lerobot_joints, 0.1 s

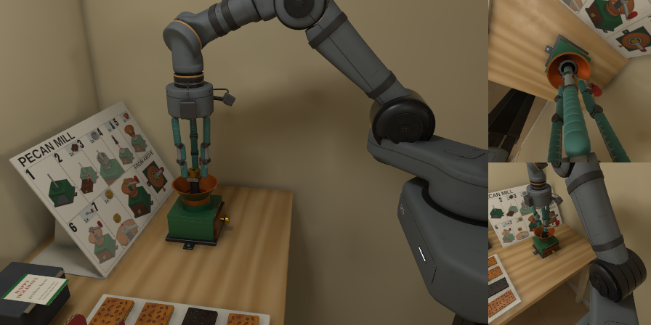R joints 46 -41 37 77 -22 77 -99, 596 -152 171, 0 0 -100, 95 -30 0, 37. Torso joints 808. Camera 361 590 544, 14 -90 -42, -99 -16 0
{"j1.pos": 46.3, "j2.pos": -41.1, "j3.pos": 37.3, "j4.pos": 77.4, "j5.pos": -21.7, "j6.pos": 76.9, "j7.pos": -99.4, "grip.pos": 29, "t1.pos": 807.9}

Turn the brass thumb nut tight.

{"j1.pos": 46.3, "j2.pos": -41.1, "j3.pos": 37.3, "j4.pos": 77.4, "j5.pos": -21.7, "j6.pos": 76.9, "j7.pos": -99.5, "grip.pos": 0, "t1.pos": 807.9}
